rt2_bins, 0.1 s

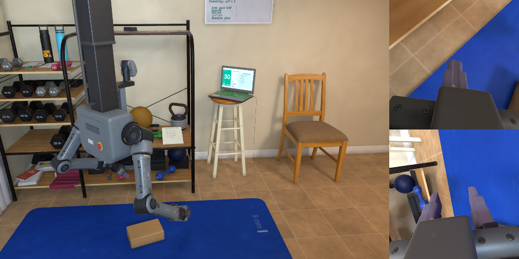R 346 -277 219, 74 39 -54, -39 -41 -83, 46. L 309 296 292, 64 -9 -77, -14 -99 0, 0. Base. Camera -867 -1396 1462, 70 61 -37, 65 -76 0

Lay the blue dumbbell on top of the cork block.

0 128 128 128 128 128 128 129 128 128 128 128 128 128 253 142 126 141
